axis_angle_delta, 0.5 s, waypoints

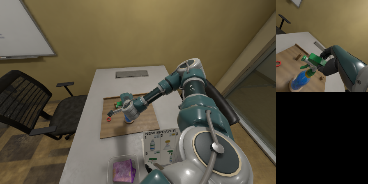R 496 -243 318, 33 -16 -93, 87 -34 36, 21, tips 15 30 124, 24 66 125, 6 65 125, -10 43 56, -22 42 51. Base. Head -39 47. Camera 115 -55 872, 53 -43 -73, -63 -78 0

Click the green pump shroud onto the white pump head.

position: -0.2 0.1 -0.4; rotation: 0.23 -0.81 0.55 0.8; gripper: 0.6; thumb: 0.4 3.4 -1.5; index: -0.2 -1.6 -0.6; middle: -0.1 -1.7 -0.8; ring: 0.0 0.0 0.0; little: 0.0 0.0 0.0
base: 0.0 0.0 0.0
